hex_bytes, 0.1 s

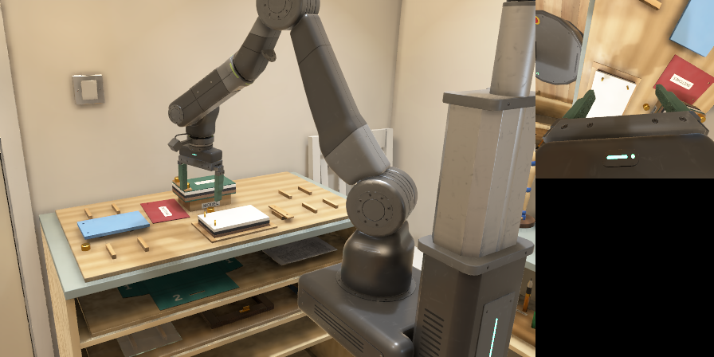R -176 420 1189, -4 100 4, -84 -6 54, 110. Base. Camera 550, 0 31 95, 100 -1 0

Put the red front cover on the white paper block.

7DB8437B879D7EE5BD000800800800
